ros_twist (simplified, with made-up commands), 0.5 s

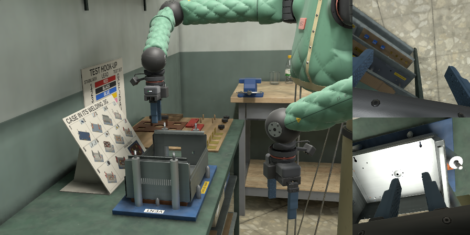R 709 -31 231, 1 4 -100, -41 -91 -4, 33. L 453 457 102, 0 0 -100, 0 100 0, 110. Base. Camera 871 1358 583, -16 -96 -24, -98 18 -4

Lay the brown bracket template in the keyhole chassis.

right_twist: {linear: {x: -0.036, y: -0.267, z: -0.014}, angular: {x: -0.02, y: 0.01, z: 0.00}}
right_gripper: {position: 0.033}
left_twist: {linear: {x: 0.000, y: -0.001, z: 0.000}, angular: {x: 0.00, y: 0.00, z: 0.00}}
left_gripper: {position: 0.110}
cmd_vel: {linear: {x: 0.000, y: 0.000}, angular: {z: 0.000}}
